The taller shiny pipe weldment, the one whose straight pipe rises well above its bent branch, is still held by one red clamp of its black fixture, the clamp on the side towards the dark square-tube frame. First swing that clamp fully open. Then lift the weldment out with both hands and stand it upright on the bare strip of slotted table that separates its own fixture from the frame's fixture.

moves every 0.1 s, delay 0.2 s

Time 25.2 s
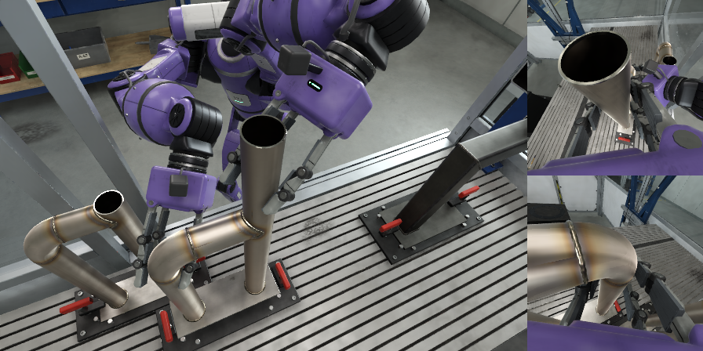C555 R468622286483553417402498518047e428624396 L505582301444567450432498573048e500578397

R519489512498493501500 L517493522499494500500e492493515
R531489517498489501500 L525493530499490499500
R539490520499487500500 L531493536499488499500e482500513
R544491521499485500500 L534494538500486499500
R546493521499484500500 L534495538500485499500
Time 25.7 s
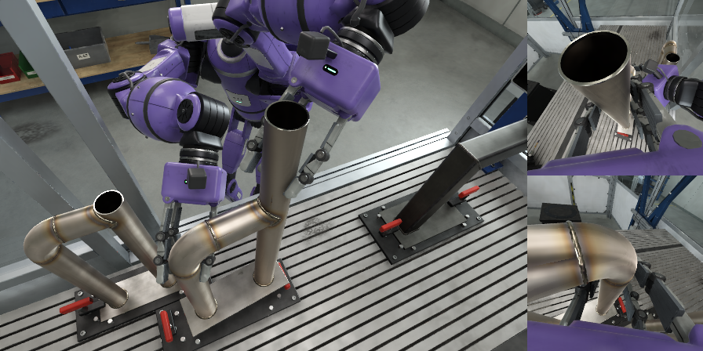C555 R478622289493552415400497506047e428624396 L513581308450566443424498565048e496576403

R546492521498484500500 L533495539500485499500
R546492523498484500500 L533495540500485500500e486506504
R545492524498484501500 L531495539500485500500
R545493523498485500500 L530495537500485499500
R545492522498485500500 L529496536500486499500
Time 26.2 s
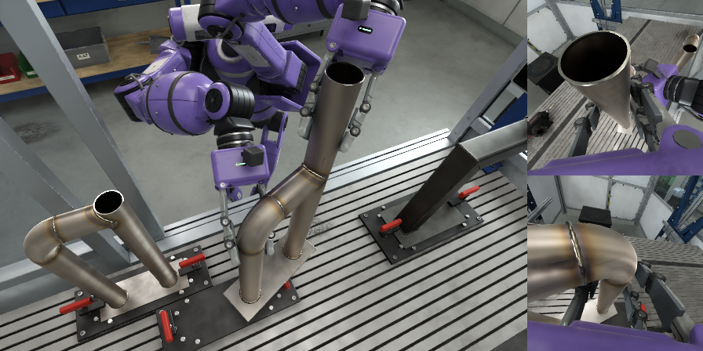C555 R504621298518553417403498477047e432626395 L532581327469566431408498540048e487577408

R545493524498485500500 L529496536500486500500
R544492524498485500500 L528495535500486500500
R544492524498485500500 L527495534500486499500
R544493522498485499500 L527497532500486499500
R544497521498486499500 L526500530500487499500
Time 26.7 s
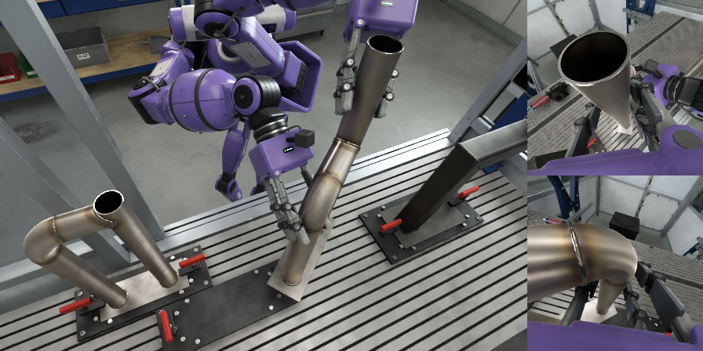C555 R532621309543553427414498449047e442627394 L550581344491566425401498510048e483578411

R543502519498486499500 L526505527500487499500e500508486
R540509517499487499500 L524512523500488500500e500512479
R529521510499491500500 L518524514501492500500e498513482
R517531504499495500500 L511534506501495500500e494514487
R505534501499497500500 L503536503e492514489
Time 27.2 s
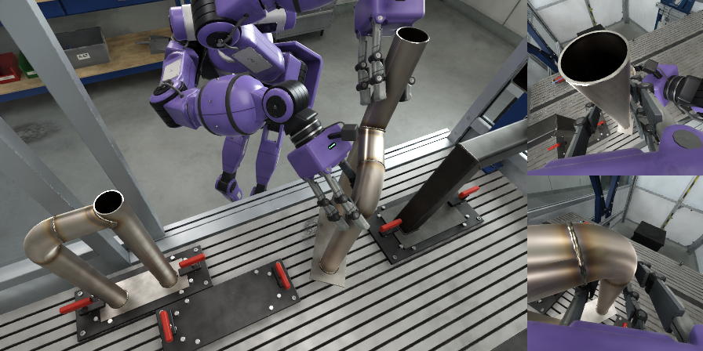C555 R554627316558552438428498431047e452630394 L563586355508565425401499488048e482582406

R498529502 L498532503e493511492
R496522504 L497525505e494509494
R497516505 L498519506e496507495
R499511504 L499512504e497505496
R499508503500500499500 L499509502502501499500e498504496
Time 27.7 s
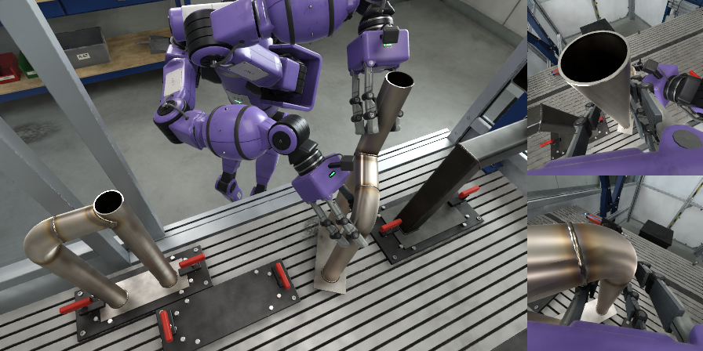C555 R557646315560553439430497429047e451642392 L565606354510566425401499485048e478589400

R498507502501500499500 L498506500503501499500e499504496
R497506502501499499500 L498505500e499504496
R498501503 L498502502502500500500e500502498
R498496504500499500500 Le500499501
hold
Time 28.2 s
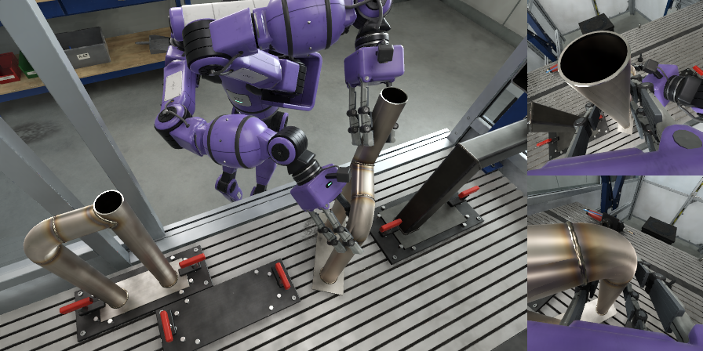C555 R557653315560553440430500429047e451647392 L565612353511568427401500485048e477592398

hold
R499499502500500500538 L499500502500501500537
hold
hold
hold
hold
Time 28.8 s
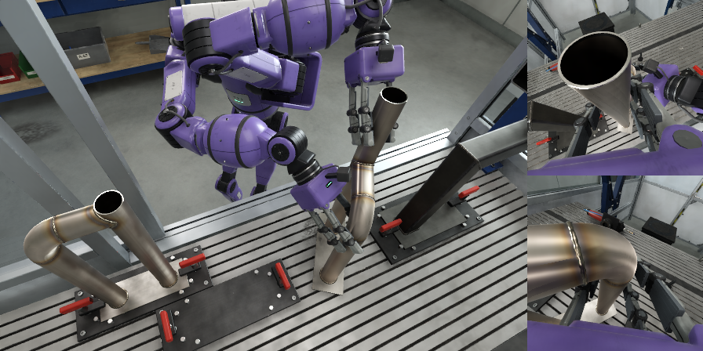C555 R558652315560553440430500429052e451647392 L565612353511568428401499484048e477592397

hold
R500502500
hold
hold
hold
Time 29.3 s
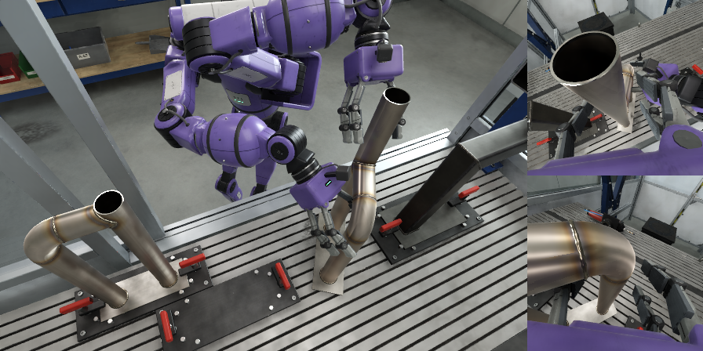C555 R557653315560553440430500429085e451647392 L565612354511568428401500485085e477592398

R493503507 L498499509
R484506514 L497500518
R475503522 L494499527501497500500
R470498528 L493499533504494501500
R465494531 L492499538506491502500
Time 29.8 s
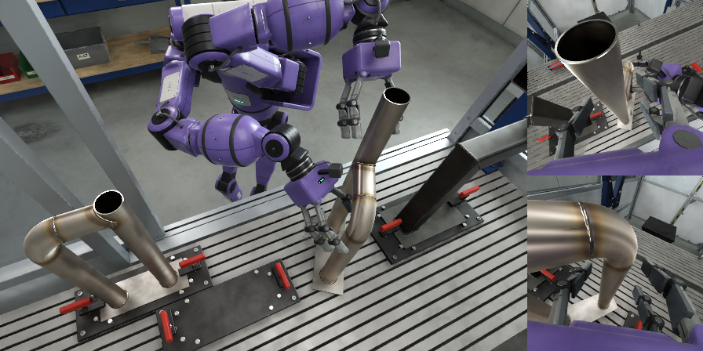C555 R553655320560553440430500429085e446649391 L565612359511569428401500485085e477592399

R464490532 L493500540507489502500
R466488531501499500500 L493500538507489502500
R469487528 L494501535507490502500
R475487523 L495501530506492502500e493501507
R481489518 L497501523505493502500e495500506
